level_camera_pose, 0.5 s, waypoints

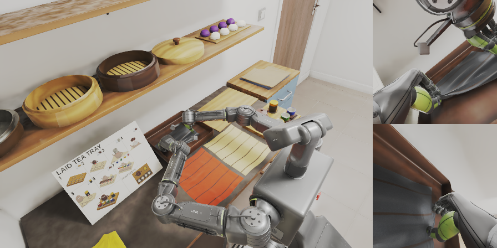R -69 919 994, 24 97 11, -33 -3 94, 39, tips 13 19 124, 21 74 125, 4 74 125, -12 74 122, -28 76 109. L -199 891 830, -26 91 32, 56 41 -72, 0, tips 15 -33 124, 21 -47 124, 5 -46 125, -13 -47 122, -28 -49 109. Base. Camera 939, -7 66 75, 99 11 0
R483730499524597511467497594039t500500500i500500500m500500500r500500500l500500500 L450723458474591532556541428000t500500500i500500500m500500500r500500500l500500500 B500500500

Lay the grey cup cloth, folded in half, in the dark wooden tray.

R483731499525596507467502594038t502501500i500499500r500501500 Lt502487496i499508496m500504498l500499500
